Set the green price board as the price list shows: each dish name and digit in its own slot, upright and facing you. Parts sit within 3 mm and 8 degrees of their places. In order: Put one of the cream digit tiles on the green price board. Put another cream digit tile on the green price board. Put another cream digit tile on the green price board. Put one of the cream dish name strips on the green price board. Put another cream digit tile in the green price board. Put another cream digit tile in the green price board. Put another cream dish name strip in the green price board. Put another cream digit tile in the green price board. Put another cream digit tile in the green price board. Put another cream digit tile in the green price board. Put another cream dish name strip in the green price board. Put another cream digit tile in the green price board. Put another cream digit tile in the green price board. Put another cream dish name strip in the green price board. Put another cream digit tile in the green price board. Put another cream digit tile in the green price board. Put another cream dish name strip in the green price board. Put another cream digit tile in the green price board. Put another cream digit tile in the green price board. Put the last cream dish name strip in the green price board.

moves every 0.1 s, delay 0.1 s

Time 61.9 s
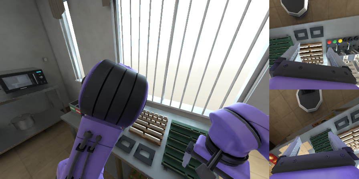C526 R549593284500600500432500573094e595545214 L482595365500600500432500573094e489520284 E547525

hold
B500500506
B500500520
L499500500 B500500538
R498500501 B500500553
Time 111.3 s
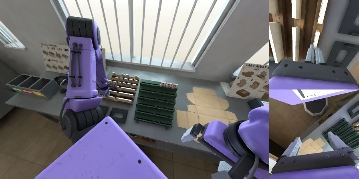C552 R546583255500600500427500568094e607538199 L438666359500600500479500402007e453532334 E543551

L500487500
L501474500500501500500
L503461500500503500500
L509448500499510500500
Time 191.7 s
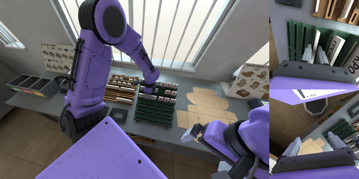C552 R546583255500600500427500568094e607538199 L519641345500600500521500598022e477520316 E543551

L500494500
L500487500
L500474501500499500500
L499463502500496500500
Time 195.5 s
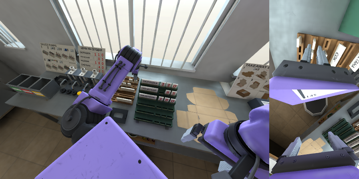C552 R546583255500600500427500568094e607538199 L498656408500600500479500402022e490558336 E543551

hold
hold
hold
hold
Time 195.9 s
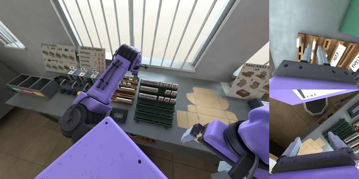C552 R546583255500600500427500568094e607538199 L498657408500600500479500402022e488557337 E543551

L500505500
L500511500
L500519500500499500500
L500523501
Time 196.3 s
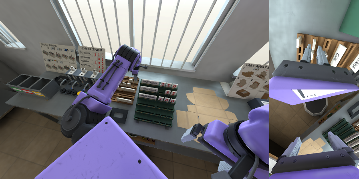C552 R546583255500600500427500568094e607538199 L498658408500600500479500402022e488558338 E543551

L500520501
L500514500
L500507500
hold
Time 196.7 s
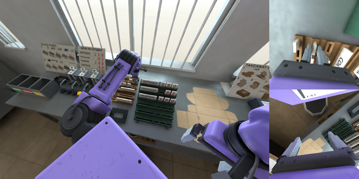C552 R546583255500600500427500568094e607538198 L498666408500600500480499402022e488564339 E543551

hold
hold
L500500500500500500478
hold
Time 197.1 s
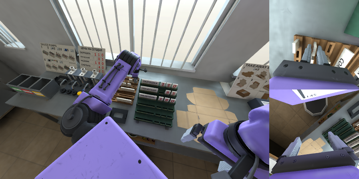C552 R546583255500600500427500568094e607538199 L498666408500600500480500402022e488564339 E543551

hold
hold
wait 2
L500494499
L500487499
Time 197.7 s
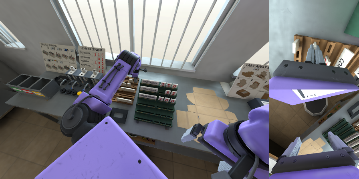C552 R546583255500600500427500568094e607538199 L498666408500600500480500402007e488564339 E543551

L500474500
L500462500500501500500
L501446498500502500500
L502435496500503500500
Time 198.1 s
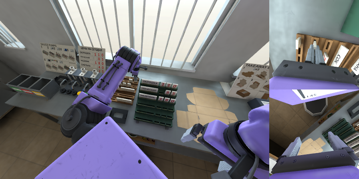C552 R546583255500600500427500568094e607538199 L498660408500600500480500402007e488558338 E543551

L505428493500506500500
L507426490499510500500
L511426485499516500500
L516429478499523501500
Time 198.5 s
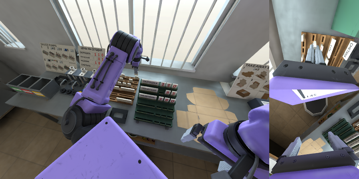C552 R546583255500600500427500568094e607538199 L500633406500600501472501404007e486541331 E543551

L524439469499533501500
L530452461499541501500
L534471455499548500500
L536486453499551500500
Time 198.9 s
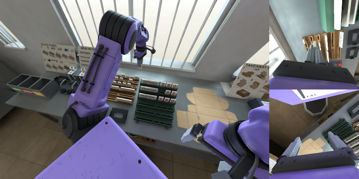C552 R546583255500600500427500568094e607538199 L508610396500600501438501421007e485526320 E543551

L537497452499552500500
L537501452499552500500
L537503451499552500500
L537503451499552500500
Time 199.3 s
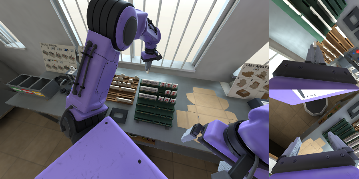C552 R546583255500600500427500568094e607538199 L521606378500600501403500476007e484519310 E543551

L537502451499552500500
L536502452500552500500
L536502452500552500500
L536503452499551500500
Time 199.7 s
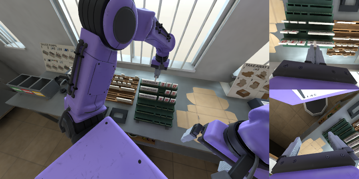C552 R546583255500600500427500568094e607538199 L535607360500600501409499542007e484516304 E543551

L537504452499551500500
L536506452499551500500
L536515453499551499500
L534525455499549499500
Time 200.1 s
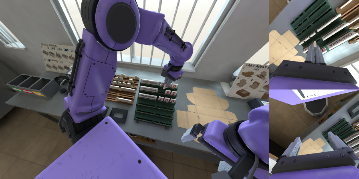C552 R546583255500600500427500568094e607538199 L547608344499600501448499585007e485516303 E543551

L529539461500541500500
L523549469500532500500
L515554480500521499500
L509552489500513499500
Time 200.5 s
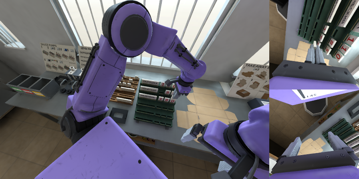C552 R546583255500600500427500568094e607538199 L559619329499600500505500600007e493521305 E543551

L503544496
L500535499
L500524500500500499500
L500515500
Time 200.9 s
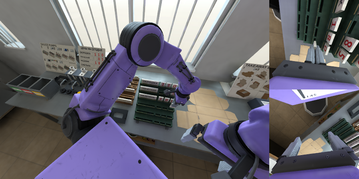C552 R546583255500600500427500568094e607538199 L562639324500600500521500598007e501529308 E543551

L500507501
L499503501
hold
hold
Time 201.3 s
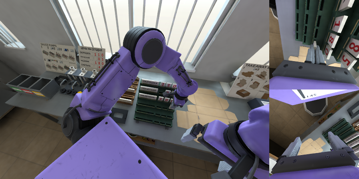C552 R546583255500600500427500568094e607538199 L562643324500600500521500598007e502531309 E543551

L500500500
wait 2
L500501500
L500503500
L500505500
